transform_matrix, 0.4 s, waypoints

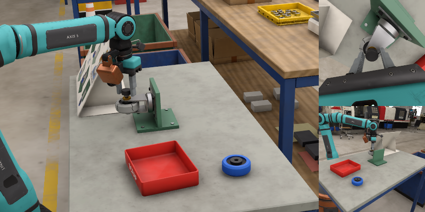R 417 177 124, 2 3 -100, 69 -72 0, 44. Camera 102 -1444 763, 23 89 -39, 96 -28 -6
matrix: 0.721 0.693 0.025 0.417 0.692 -0.721 0.025 0.177 0.035 -0.001 -0.999 0.124; gripper: 0.044

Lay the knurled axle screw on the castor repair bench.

matrix: 0.643 0.658 0.393 0.415 0.558 -0.753 0.348 0.174 0.525 -0.004 -0.851 0.123
